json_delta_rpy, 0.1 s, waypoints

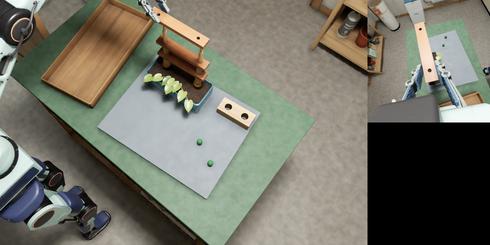R 676 -122 444, 4 -60 -80, -100 -8 1, 35. Base. Camera 181 -638 1276, 29 24 -93, 64 -76 0

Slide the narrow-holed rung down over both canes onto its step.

{"arm": {"position": {"x": 9.6, "y": 1.6, "z": 8.3}, "rotation": {"roll": -0.8, "pitch": -0.5, "yaw": 1.4}, "grip": 0.00}, "base": {"forward": 0.0, "left": 0.5, "turn_left": 0.0}}
